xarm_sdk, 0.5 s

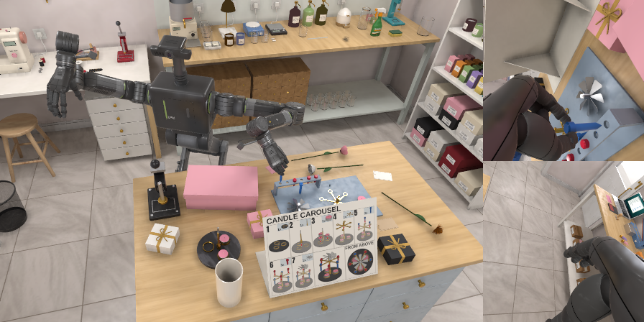R 480 -248 454, 0 0 -100, 100 0 0, 96, tips 15 -12 123, 21 106 124, 4 106 125, -13 107 122, -28 104 102. L 325 539 147, -23 47 -85, -90 -43 1, 5, tips 16 -31 124, 16 -57 126, 7 -45 63, -10 -43 56, -22 -42 51. Base. Camera 1431 575 1186, -73 -14 -67, -21 98 2
right.set_servo_cartesian([480.1, -248.0, 454.3, 179.9, 0.0, 90.0])
right.set_gripper_position(850)
right.move_thumb(14.9, -12.0, 123.1)
right.move_index(21.1, 105.6, 124.2)
right.move_middle(3.9, 106.3, 125.3)
right.move_ring(-12.5, 106.7, 121.6)
right.move_little(-28.2, 104.3, 102.2)
left.set_servo_cartesian([324.5, 538.9, 147.1, 179.5, 31.4, -64.8])
left.set_gripper_position(43)
left.move_thumb(15.7, -31.0, 124.2)
left.move_index(15.8, -57.1, 125.9)
left.move_middle(6.7, -44.6, 62.9)
left.move_ring(-9.9, -43.1, 55.9)
left.move_little(-21.7, -41.6, 51.2)
base.move(0.0, 0.0, 0.0)

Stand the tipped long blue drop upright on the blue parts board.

right.set_servo_cartesian([480.0, -247.6, 454.3, 179.9, 0.0, 90.0])
left.set_servo_cartesian([323.6, 535.9, 144.4, 179.0, 31.7, -65.7])
left.set_gripper_position(0)
left.move_thumb(16.8, -45.0, 120.1)
left.move_index(18.8, -41.9, 119.8)
left.move_middle(6.6, -44.6, 62.8)
left.move_ring(-10.1, -43.3, 55.7)
left.move_little(-21.1, -40.8, 52.0)
